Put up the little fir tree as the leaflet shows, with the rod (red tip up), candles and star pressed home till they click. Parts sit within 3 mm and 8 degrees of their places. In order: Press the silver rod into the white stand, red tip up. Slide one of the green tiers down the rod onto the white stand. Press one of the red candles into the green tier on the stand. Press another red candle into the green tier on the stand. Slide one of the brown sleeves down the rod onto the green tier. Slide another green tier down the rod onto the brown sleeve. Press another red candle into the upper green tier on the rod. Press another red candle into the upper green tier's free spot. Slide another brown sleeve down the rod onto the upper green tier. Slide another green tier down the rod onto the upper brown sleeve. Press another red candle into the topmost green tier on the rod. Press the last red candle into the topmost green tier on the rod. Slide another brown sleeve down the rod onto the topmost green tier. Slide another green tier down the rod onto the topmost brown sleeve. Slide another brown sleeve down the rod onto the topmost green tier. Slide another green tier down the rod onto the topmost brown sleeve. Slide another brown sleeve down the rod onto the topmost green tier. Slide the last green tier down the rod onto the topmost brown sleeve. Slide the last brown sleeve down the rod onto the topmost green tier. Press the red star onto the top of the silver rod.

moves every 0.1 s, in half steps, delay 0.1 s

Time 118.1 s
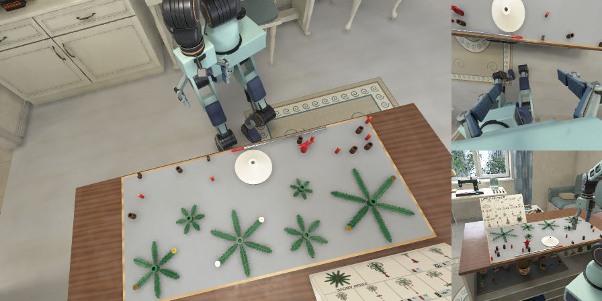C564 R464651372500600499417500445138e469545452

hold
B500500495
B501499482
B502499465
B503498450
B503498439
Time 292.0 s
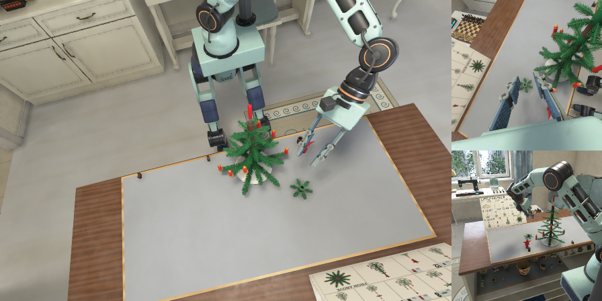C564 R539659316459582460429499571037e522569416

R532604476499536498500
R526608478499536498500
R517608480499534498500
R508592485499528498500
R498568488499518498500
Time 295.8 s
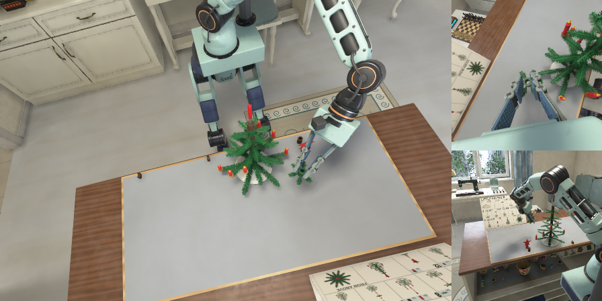C564 R534662310463582456423500564020e524574411

R482410507502464499500
R482408507502464499500
R481408508501464502500
R481408508501464502500
R479408509502464499500
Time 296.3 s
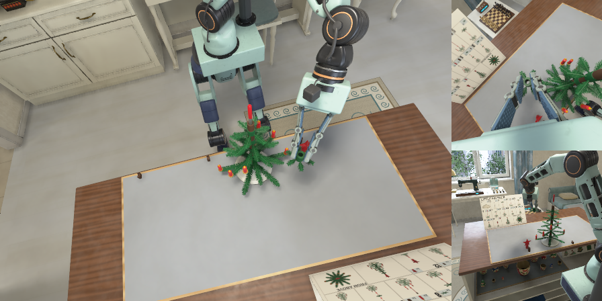C564 R530637312480582446406500534020e504556422

R475410510502464499500
R478414511500462500500
R476422512501462502500
R475432513501462502500
R473440515502464499500
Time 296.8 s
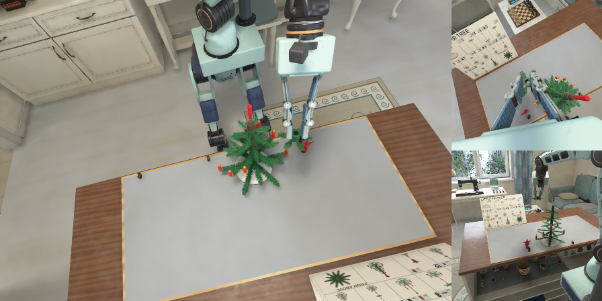C564 R523614315500582443400500499020e485548432

R474450516502464499500
R472458516500462500500
R470466517500462500500
R470470517500462500500
R470474520500462500500
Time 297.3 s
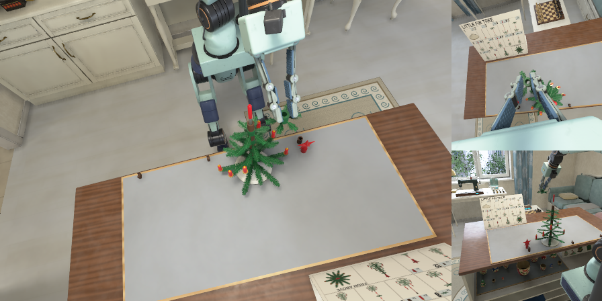C564 R516602320520582446406500465020e475546440

R470480520501462502500
R465484521501462502500
R461488522500462500500
R456494526502464499500
R453500528502466499500
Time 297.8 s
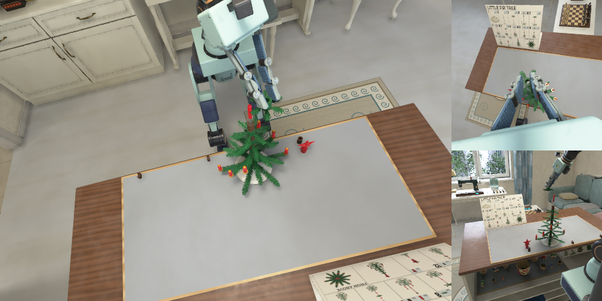C564 R506597326538582456424500435020e471545443

R458506525501472502500
R465510521501482502500
R481510511501492502500
R494504502500498500500
hold
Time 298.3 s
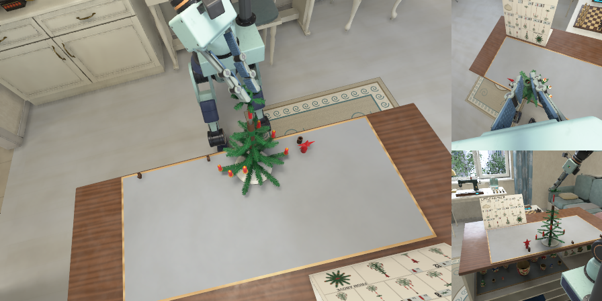C564 R497598331545582464437500422020e470545443

hold
hold
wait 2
R502514499
R504526499
R504528499
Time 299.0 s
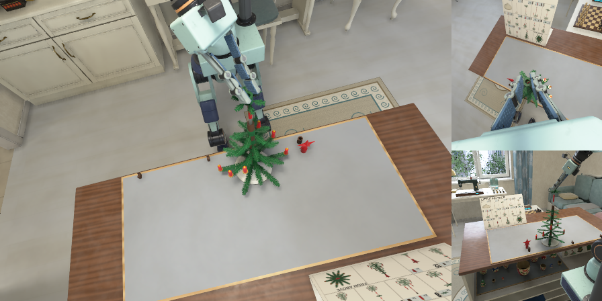C564 R498600330545582464437500422020e470545443

R500526500
R500538500
R500554500
R500568500
R498572501
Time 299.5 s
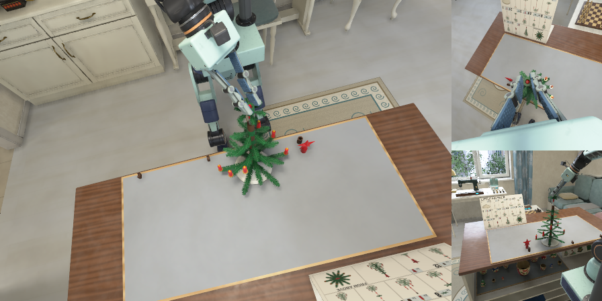C564 R498611330545582464437500422020e470546442

R500558500
R498534501
R498514501
R500504500
hold
